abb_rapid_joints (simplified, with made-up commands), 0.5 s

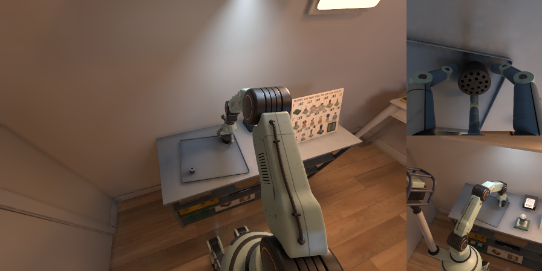R joints 13 48 77 2 47 103, 567 -140 829, 0 -1 -100, -46 -89 1, 70, tips 0 -43 146, 37 21 147, -37 21 146. Torso joints 268. Base. Camera 48 187 1515, 64 -20 -74, -30 -95 0
MoveAbsJ [13.1,48.1,77.0,1.9,46.6,102.9], v10, fine, tool0;
g_MoveTo 69.5;
Set_thumb [0.0,-42.9,146.3];
Set_index [37.0,21.3,146.7];
Set_middle [-36.9,21.4,146.1];
Set_torso [267.9];
Set_base [0.0,0.0,0.0];

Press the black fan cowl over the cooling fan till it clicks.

g_MoveTo 57.0;
Set_thumb [0.0,-34.9,146.3];
Set_index [30.8,17.9,145.7];
Set_middle [-31.2,18.0,145.6];
Set_base [-0.2,0.0,0.0];
